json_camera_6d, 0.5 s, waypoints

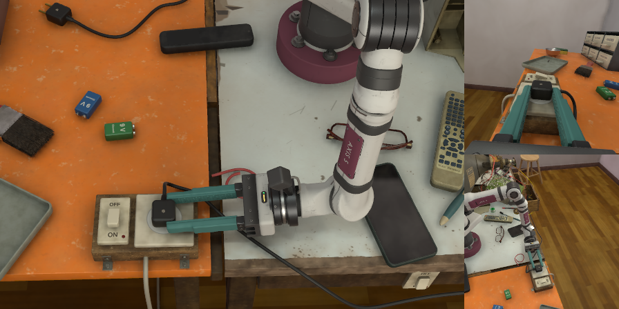R -80 82 929, -99 10 7, -5 -84 55, 35. Camera 874, 3 -55 -83
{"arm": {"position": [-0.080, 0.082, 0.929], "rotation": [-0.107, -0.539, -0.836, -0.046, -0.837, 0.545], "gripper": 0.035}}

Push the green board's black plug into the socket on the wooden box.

{"arm": {"position": [-0.080, 0.082, 0.928], "rotation": [-0.104, -0.546, -0.832, -0.046, -0.833, 0.552], "gripper": 0.055}}
